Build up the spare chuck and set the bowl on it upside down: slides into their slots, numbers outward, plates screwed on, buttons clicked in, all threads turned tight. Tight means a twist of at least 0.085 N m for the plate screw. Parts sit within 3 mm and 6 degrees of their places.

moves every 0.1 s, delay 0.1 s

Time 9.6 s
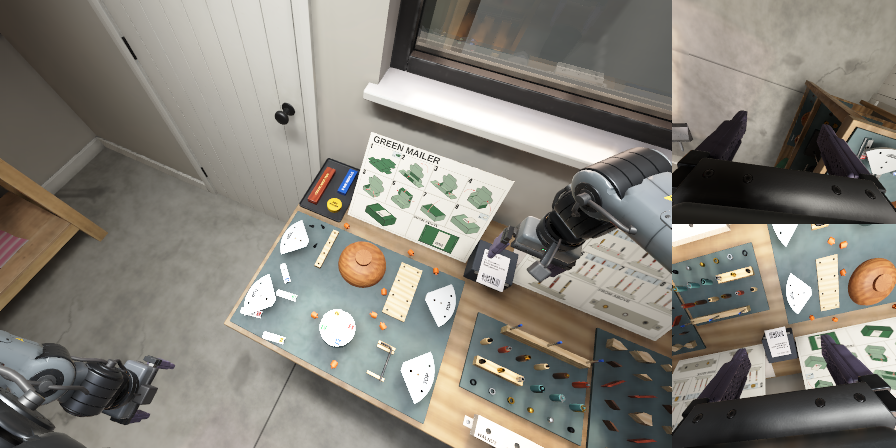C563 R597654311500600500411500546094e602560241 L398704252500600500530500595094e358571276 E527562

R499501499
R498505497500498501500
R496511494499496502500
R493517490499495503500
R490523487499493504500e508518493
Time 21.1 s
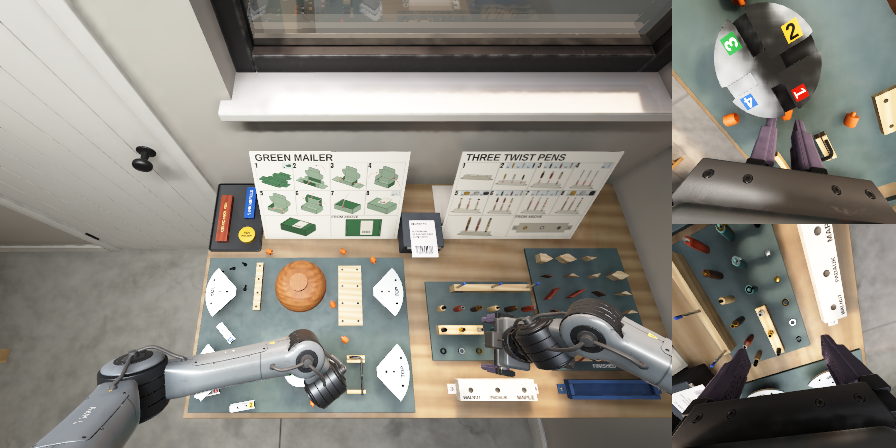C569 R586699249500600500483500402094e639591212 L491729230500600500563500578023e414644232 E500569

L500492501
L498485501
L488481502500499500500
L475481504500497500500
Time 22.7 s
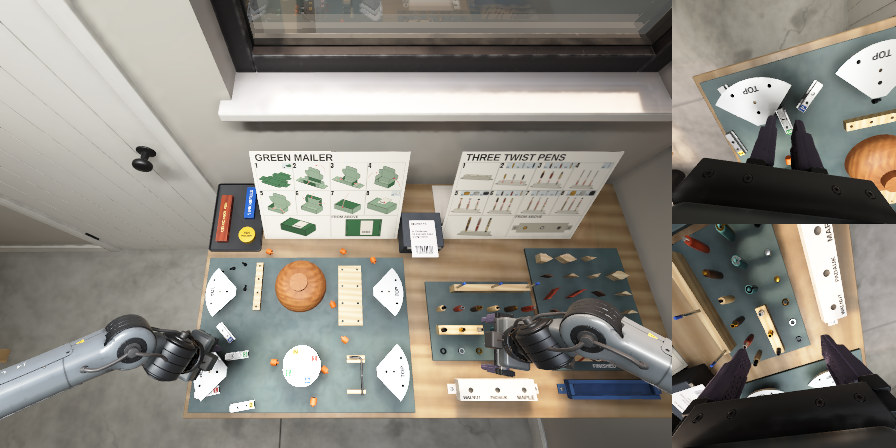C569 R586700249500600500483500402094e639591212 L412712244500600500540500592023e357598215 E500569

L443493510500494500500
L451494509500495500500
L465496506500497500500
L479498503500498500500
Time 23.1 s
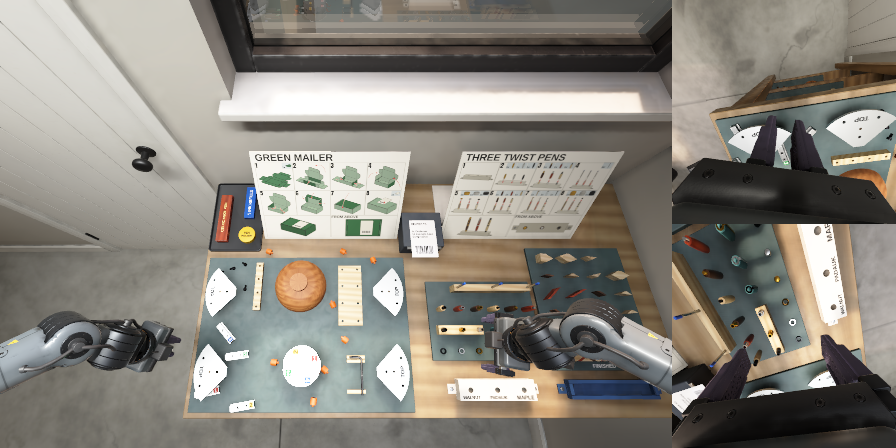C569 R586700249500600500483500402094e639591212 L391710248500600500534500594023e352586211 E500569

L491499502
hold
L500500500
hold
L501500499
L508501499
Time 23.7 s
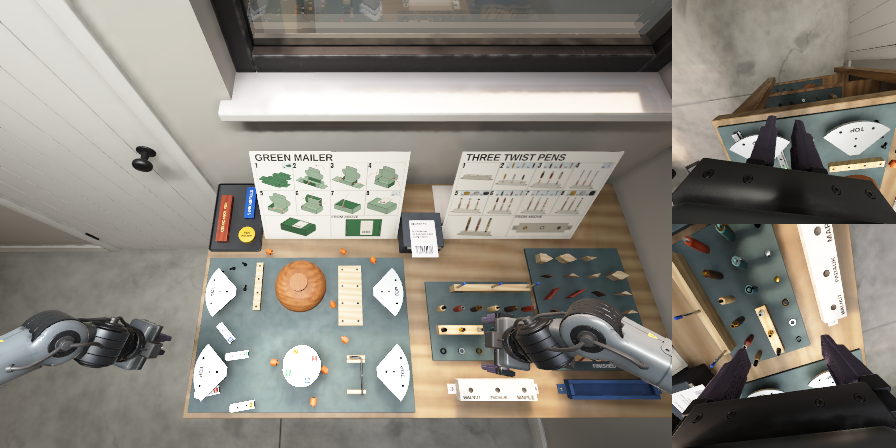C569 R586700249500600500483500402094e639591212 L388709248500600500533500595023e352585211 E500569

L517502497500501500500
L532504494500502500500
L546506492500503500500
L557507490500504500500e512533512
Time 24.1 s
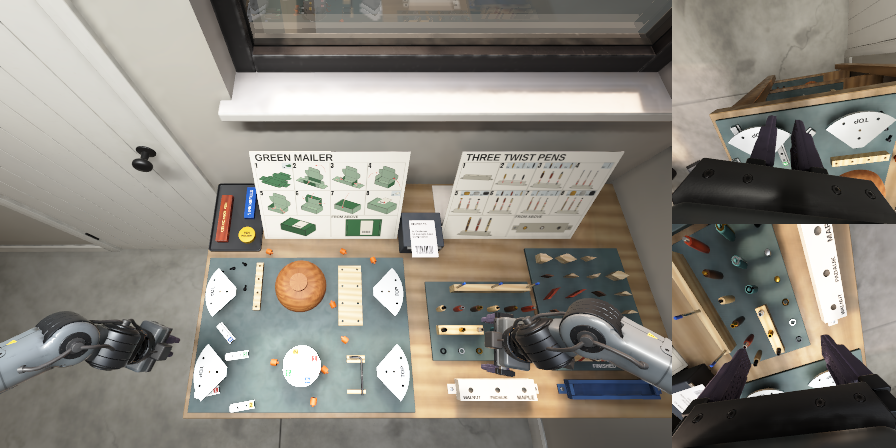C569 R586700249500600500483500402094e639591212 L398711246500600500535500594023e354592213 E500569

L562507489500504500500e517538515
L563507489500504500500e522543516
L564508488500504500500
L564508489500503500500
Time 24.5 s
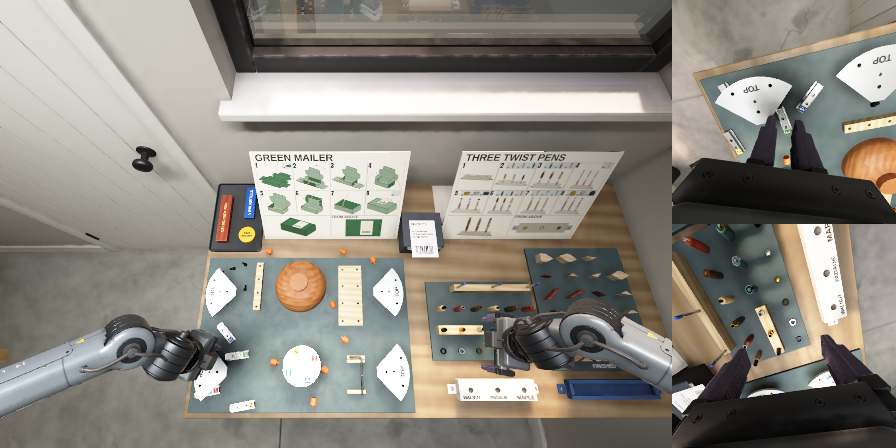C569 R586700249500600500483500402094e639591212 L426714242500600500540500591023e363611220 E500569

L564507489500503500500
L564507488500504500500
L563508488500504500500
L563508489500504500500
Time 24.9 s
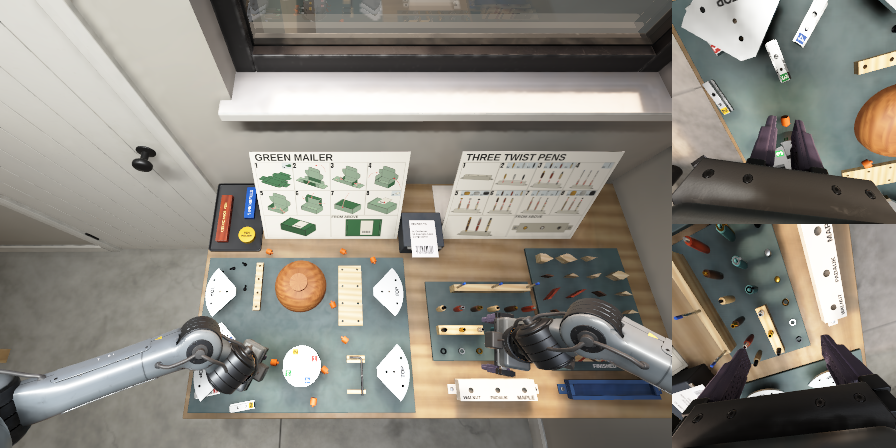C569 R586699249500600500483500402094e639591212 L454717237500600500545500589023e383631225 E500569

L563507489500504500500
L561507489499504500500e560529507
L556508490499503500500
L542512493500502500500
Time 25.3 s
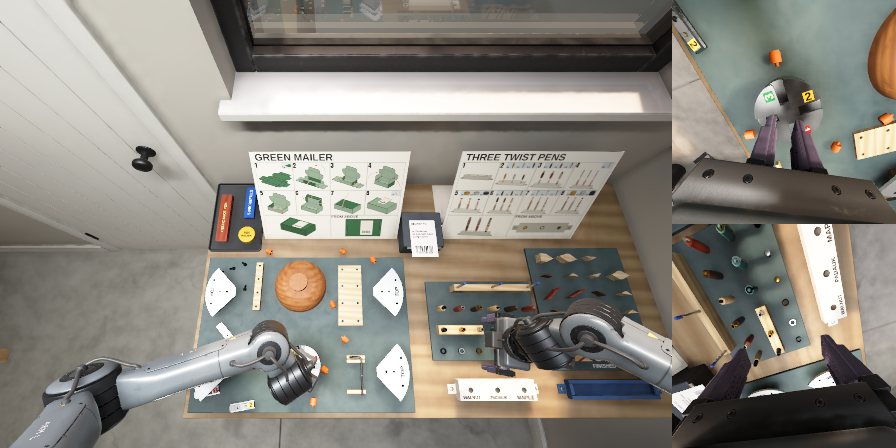C569 R586699249500600500483500402094e639591212 L481720232500600500551500586023e408644228 E500569

L526517495500502500500
L511518498
L504516500
L499510500
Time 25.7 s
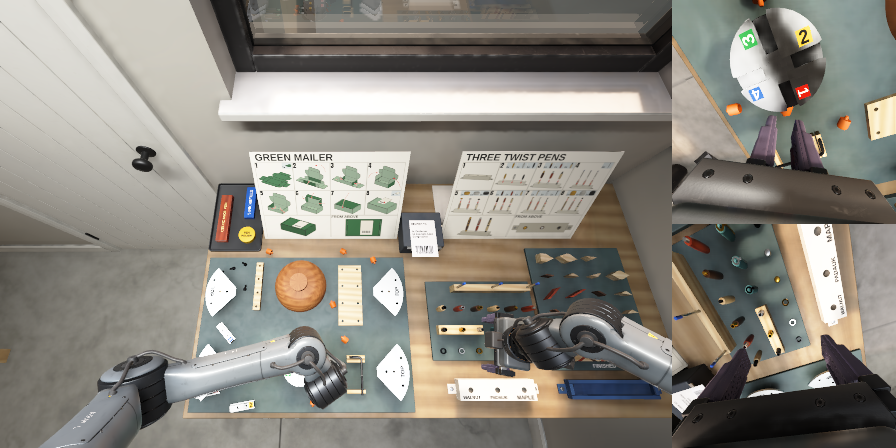C569 R586699249500600500483500402094e639591212 L491727230500600500552501585023e414645231 E500569

hold
hold
L500500501
L500501501
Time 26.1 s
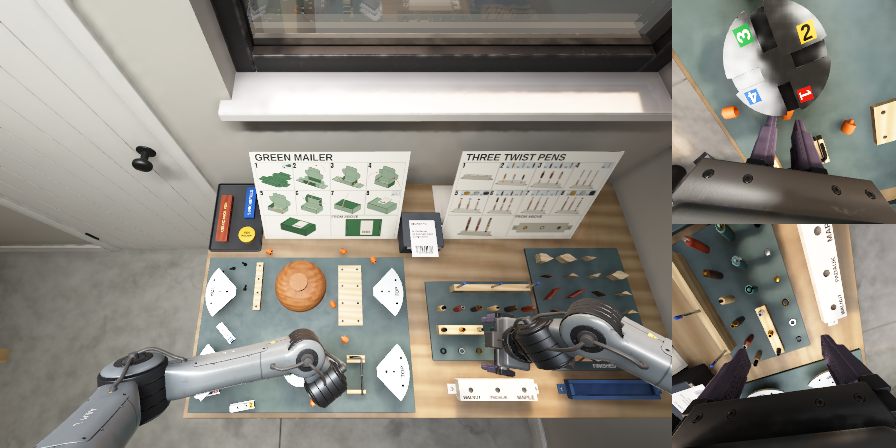C569 R586699249500600500483500402094e639591212 L491729230500600500552500585023e414645231 E500569

L500505500
L500509500
L500513500501499500500
L500515500
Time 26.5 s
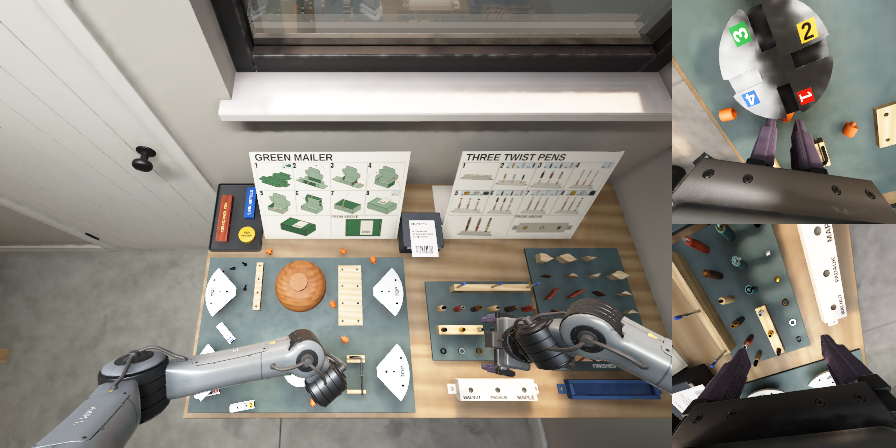C569 R586699249500600500483500402094e639591212 L491732230500600500552500585023e414644232 E500569

L500512500
L501507500500500500478
L500503500
L500501500
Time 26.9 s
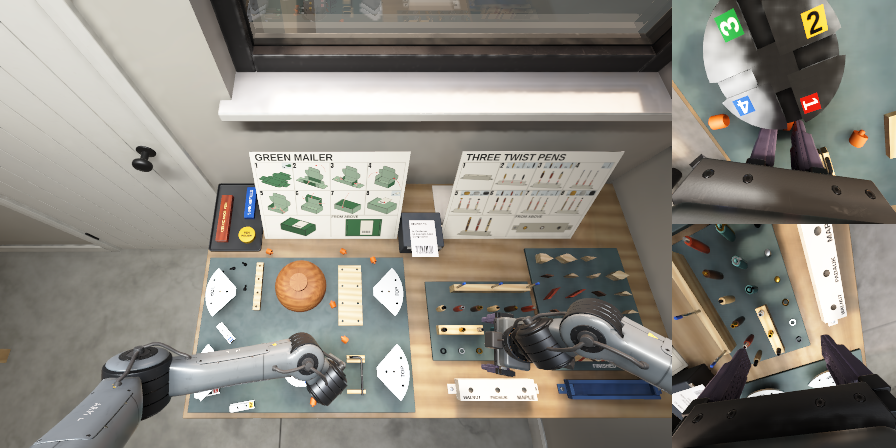C569 R586699249500600500483500402094e639591212 L491736230500600500552500586023e415644233 E500569

hold
hold
hold
hold
L502500498
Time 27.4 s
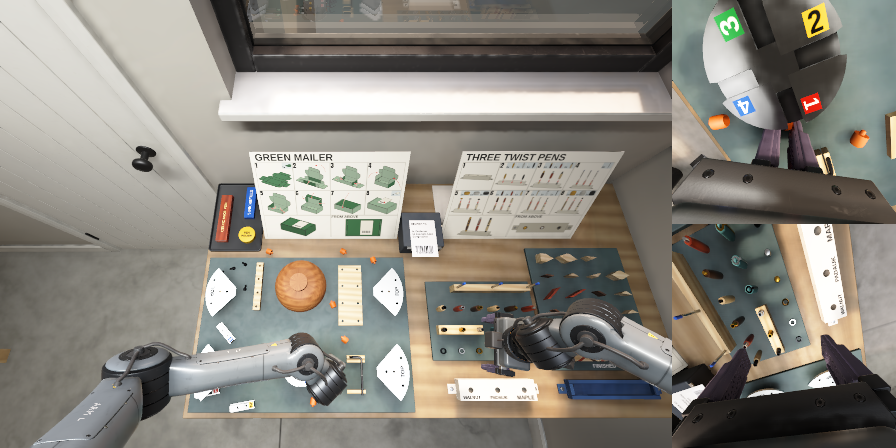C569 R586699249500600500483500402094e639591212 L491736230500600500552500586016e415644233 E500569

L504496496500500500500
L504485496
L503475498
L502472501500498500500
